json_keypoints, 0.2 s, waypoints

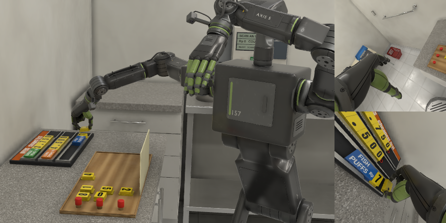R 73 -769 51, -40 -8 -91, 49 -86 -14, 18, tips 15 24 124, 15 70 125, 7 45 63, -10 42 56, -22 42 51. L 427 -9 402, 0 0 -100, -100 0 0, 96, tips 15 12 123, 21 -106 124, 4 -106 125, -13 -107 122, -28 -104 102. Base. Camera 1494 594 671, -80 -53 -27, -56 83 3
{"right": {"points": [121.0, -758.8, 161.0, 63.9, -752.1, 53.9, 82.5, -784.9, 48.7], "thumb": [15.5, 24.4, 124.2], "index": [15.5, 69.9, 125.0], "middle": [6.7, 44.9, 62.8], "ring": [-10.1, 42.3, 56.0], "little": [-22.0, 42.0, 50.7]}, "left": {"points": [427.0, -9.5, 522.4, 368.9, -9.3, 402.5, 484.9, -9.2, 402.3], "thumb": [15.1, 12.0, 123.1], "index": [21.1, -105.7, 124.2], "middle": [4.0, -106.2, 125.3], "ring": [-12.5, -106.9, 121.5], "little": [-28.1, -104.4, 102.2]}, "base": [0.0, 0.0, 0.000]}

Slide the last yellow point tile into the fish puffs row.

{"right": {"points": [120.2, -761.2, 155.3, 66.2, -760.3, 47.6, 76.7, -780.0, 44.5], "thumb": [16.5, 40.4, 120.3], "index": [17.3, 54.2, 121.1], "ring": [-10.3, 42.5, 55.9], "little": [-21.4, 41.6, 51.0]}, "left": {"points": [426.8, -8.7, 522.5, 368.7, -8.6, 402.6, 484.7, -8.5, 402.5]}, "base": [-0.2, 0.0, 0.000]}
